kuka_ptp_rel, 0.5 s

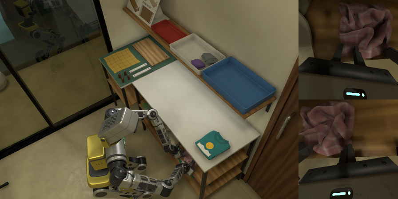R joints 63 19 -111 65 38 -27 -123, 555 -64 487, 51 27 -81, 47 -88 0, 2. L joints 71 8 -127 72 -146 51 112, 521 68 488, 57 6 -82, 11 -99 0, 31. Torso joints 214. Base. Camera 256 -870 2331, 4 65 -76, 98 -19 -11

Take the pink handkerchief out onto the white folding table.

R: PTP_REL {A1 0.01, A2 -0.03, A3 -0.03, A4 -0.07, A5 0.10, A6 0.03, A7 -0.06}
R: GRIP(4.4)
L: PTP_REL {A1 -0.40, A2 -0.12, A3 -0.02, A4 -0.65, A5 -0.14, A6 -0.36, A7 -0.08}
